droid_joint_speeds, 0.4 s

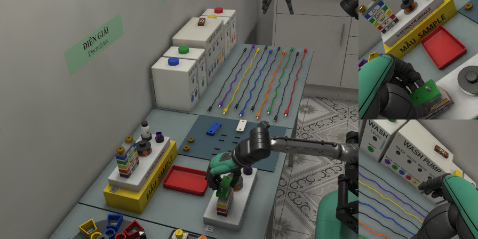R joints 130 62 -75 96 -93 97 -147, 518 -297 339, 0 0 -100, 100 0 0, 96, tips 15 -12 123, 21 106 124, 4 106 125, -13 107 122, -28 104 102. L joints 125 84 -102 66 106 -69 -25, 522 602 133, 0 -6 -100, -99 10 -1, 25, tips 16 -27 124, 21 -66 125, 4 -66 125, -12 -65 122, -28 -64 109. Torso joints 184. Base. Camera 292 1412 929, 34 -76 -56, -93 -35 -8

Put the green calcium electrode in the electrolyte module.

[0.00, 0.00, 0.00, 0.00, 0.00, 0.00, 0.00, 0.00, 0.000, 0.000, 0.000, 0.000, 0.000, 0.000, 0.000, 0.000, 0.000, 0.000, 0.000, 0.000, 0.000, 0.000, 0.000, -0.10, 0.03, -0.02, 0.04, 0.05, 0.11, -0.03, 0.90, 0.000, 0.000, 0.000, 0.000, 0.000, 0.000, 0.000, 0.000, 0.000, 0.000, 0.000, 0.000, 0.000, 0.000, 0.000, 0.000, 0.000, 0.000, 0.000]
